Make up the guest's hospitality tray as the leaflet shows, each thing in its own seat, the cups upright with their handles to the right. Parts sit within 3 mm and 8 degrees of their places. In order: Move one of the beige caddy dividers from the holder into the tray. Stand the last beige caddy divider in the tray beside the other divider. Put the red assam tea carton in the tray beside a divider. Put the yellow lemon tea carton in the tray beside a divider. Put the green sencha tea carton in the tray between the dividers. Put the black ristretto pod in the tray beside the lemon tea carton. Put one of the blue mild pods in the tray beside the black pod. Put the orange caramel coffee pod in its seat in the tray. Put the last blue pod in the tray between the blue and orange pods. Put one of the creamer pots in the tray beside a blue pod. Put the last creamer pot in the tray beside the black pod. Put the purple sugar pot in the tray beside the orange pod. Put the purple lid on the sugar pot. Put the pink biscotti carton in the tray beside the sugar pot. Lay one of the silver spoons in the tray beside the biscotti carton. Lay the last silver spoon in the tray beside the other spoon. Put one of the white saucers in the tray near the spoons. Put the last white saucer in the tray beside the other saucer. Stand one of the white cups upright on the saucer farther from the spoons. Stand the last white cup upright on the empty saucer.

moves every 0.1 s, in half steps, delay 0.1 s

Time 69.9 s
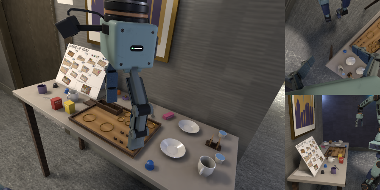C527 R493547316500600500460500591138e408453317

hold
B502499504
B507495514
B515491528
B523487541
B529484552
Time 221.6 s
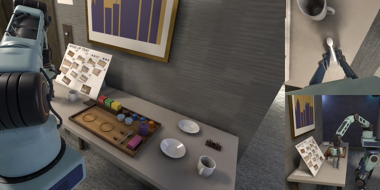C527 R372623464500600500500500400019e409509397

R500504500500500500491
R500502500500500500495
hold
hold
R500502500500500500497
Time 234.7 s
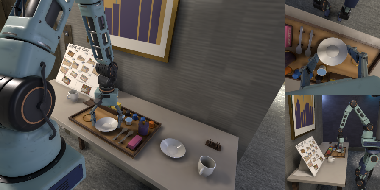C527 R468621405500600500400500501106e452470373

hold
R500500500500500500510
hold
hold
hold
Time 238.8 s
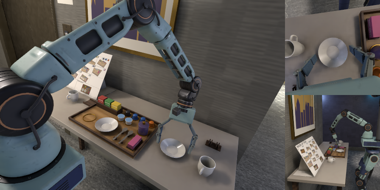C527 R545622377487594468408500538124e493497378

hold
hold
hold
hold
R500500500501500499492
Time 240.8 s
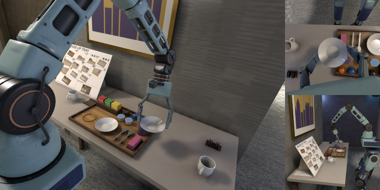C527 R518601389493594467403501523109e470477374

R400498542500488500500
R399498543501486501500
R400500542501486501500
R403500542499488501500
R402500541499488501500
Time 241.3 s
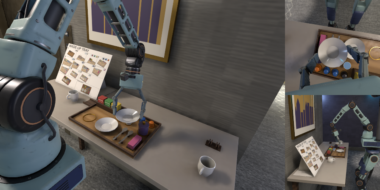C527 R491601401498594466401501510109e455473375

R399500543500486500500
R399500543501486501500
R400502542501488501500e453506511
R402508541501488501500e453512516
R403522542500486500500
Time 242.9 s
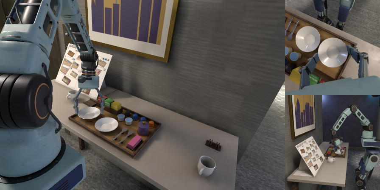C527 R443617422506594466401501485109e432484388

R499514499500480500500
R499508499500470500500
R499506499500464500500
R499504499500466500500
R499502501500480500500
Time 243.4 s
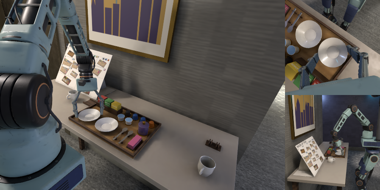C527 R443620421513594469406501465109e430485389

R500500500500494500500
hold
hold
hold
R500502500500500500510
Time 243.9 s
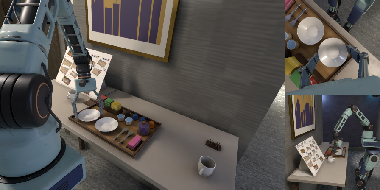C527 R442620421515594470410501456109e429485388

R500502500500500500507
R500500500
hold
R500496500
R500482500
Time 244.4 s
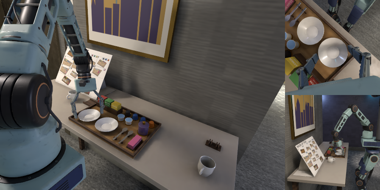C527 R442620421515594470410501456116e429485388

R500466500
R497448506503506500500
R488440514506512503500
R470442535510520505500
R452450557513528505460
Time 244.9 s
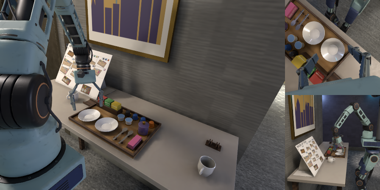C527 R440608424512595472407501462116e430479383

R441470572515530505500
R435488578515528505500e477516513
R432496580517528504500
R432500583518530502500
R432500583518530502500
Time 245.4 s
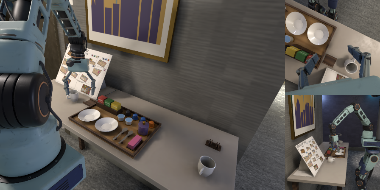C527 R424602444503599484401501489116e426480384

R435502580518530502500
R441502572517526501500
R452504560514522501500
R467512541511516501500
R483518523508510500500
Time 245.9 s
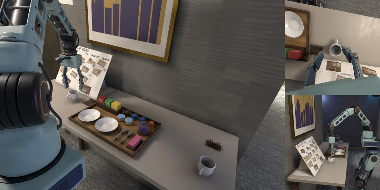C527 R408603464500600497401501515076e418489389

R492512510
R497504503503502500500
hold
hold
R501514499
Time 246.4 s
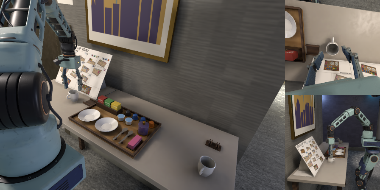C527 R407605466500600501402500518076e416491390

R500530500499498501500
R500540500
R500540500
R499530499
R499520499
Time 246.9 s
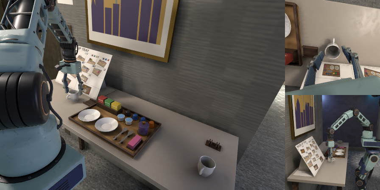C527 R407614466500600500402500517076e416495392

R500510500
hold
R500500500
R500500500500500500476
hold
hold
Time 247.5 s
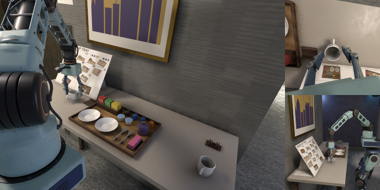C527 R407616466500600500402500517075e416496393

hold
hold
hold
R500500500500500500495
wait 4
R500482500
R500464500500498500500
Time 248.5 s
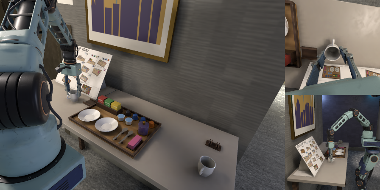C527 R407615465500600500402500517055e416496393

R505458493500490500500
R512464486500478500500
R520468477500470500500
R527476467499466499500
R531482463499464499500
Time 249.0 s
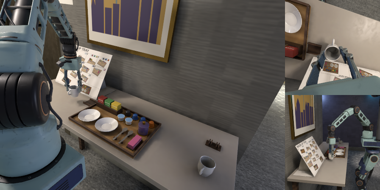C527 R410606462500600500400500500055e419488389

R531486463500464500500
R534490461500462500500
R533494459499462501500e521472478
R533496459497462500500e519476480
R533498459499462499500
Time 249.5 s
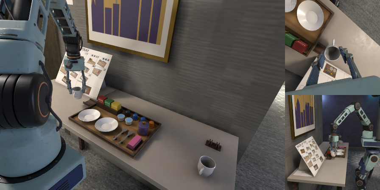C527 R419603451499600500407500464055e426479382

R534498461500464500500
R533500459499464499500
R532500460499462499500
R532500460500464500500
R533500459499464501500
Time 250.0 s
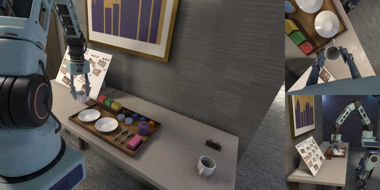C527 R427603440500600501425500434055e433472377

R534498461497464500500
R533498462499464499500
R532500460500464500500
R533502459500462500500
R532504460499464501500
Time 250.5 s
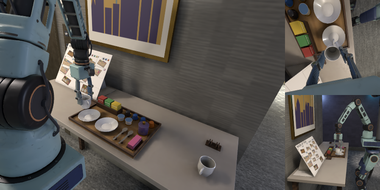C527 R437603429500600500452500412055e440467370

R529506466497468500500
R523508471499472499500
R515510481500480500500
R509510489500486500500
R504506496
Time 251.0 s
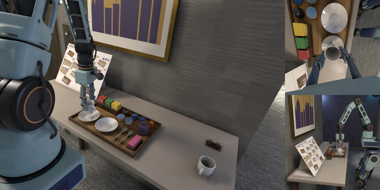C527 R443605421500600500477500403055e446465367

hold
hold
R500508500
R497516500503500500500
R497518500
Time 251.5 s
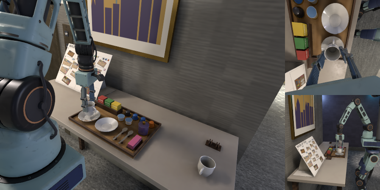C527 R443607421500600500478500402055e446466368

R500514500
R500514500
R500514500
R500512500
R500512500
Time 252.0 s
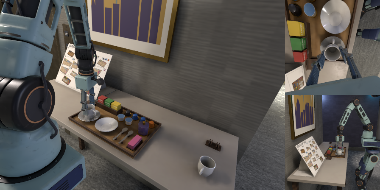C527 R443611421500600501478501402055e446468371

hold
R500502500
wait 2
R500502500500498500510
R500502500500498500509
hold
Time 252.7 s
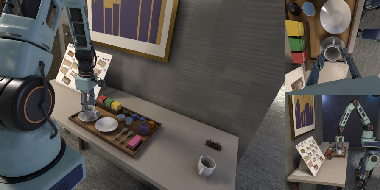C527 R443612421500600501479501402056e446469372

hold
R500488500
R500472500
R500456500500502500500
R503448497500504500500
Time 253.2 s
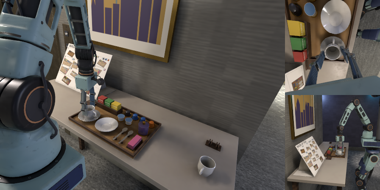C527 R443610421500600501479501402065e446467370

R519456491500512500500
R545474478499524501500
R565492465499532501512
R577498460500534500500
R580500457500538500500
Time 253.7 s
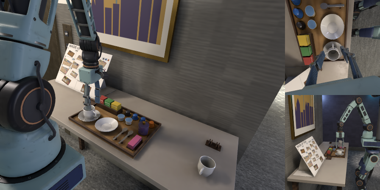C527 R451600416500600501464501407066e449462360

R581500459500538500500
R578500458499536499500
R580500457499538499500
R580500460500538500500
R581500459499538499500
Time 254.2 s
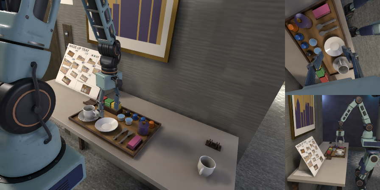C527 R473600404500600501433501426077e455460354

R580500457499536499500
R580500457499536499500
R581500459500536500500e520504498
R580500460500538500500
R580500460499538499500
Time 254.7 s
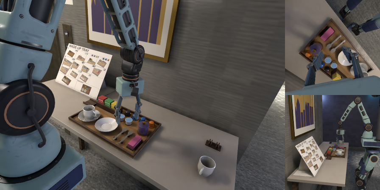C527 R495600392500600501411500454077e461460351

R578500458499536499500
R580500457499538499500
R580500457500538500500
R581500459500538500500
R581500459499538499500
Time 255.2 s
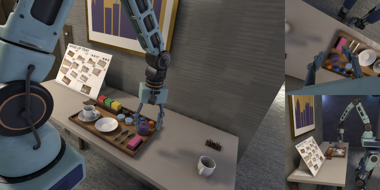C527 R517600381500600501401500488077e470462351

R581500459499536499500
R578500458499536499500
R580502457499538499500
R581500459501538499500
R581500459501538499500
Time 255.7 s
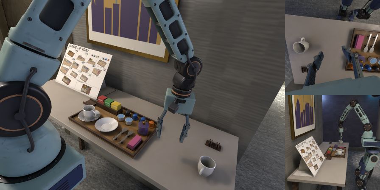C527 R539600369500600500403500524077e480467351

R578500458499536499500
R580500457499536499500
R580500460500536500500
R574504462500536500500
R562512468500532497500
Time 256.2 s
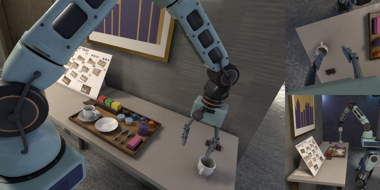C527 R562600357500600500417500556077e493476350

R544518477500524497500
R522522488501516499500e518524511
R509520495499510499500e509516513
R503510500499504499500
hold
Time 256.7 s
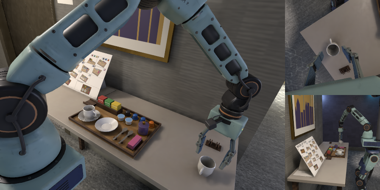C527 R572605351500600500431500572077e500483352

hold
hold
R498516504
R501532507
R501540504
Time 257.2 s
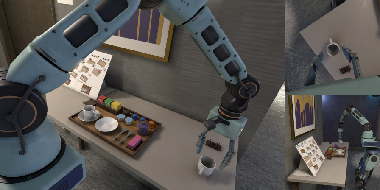C527 R572606352500600500431500572077e501484352

R501538501
R500530500
R500520500
R500510500
hold
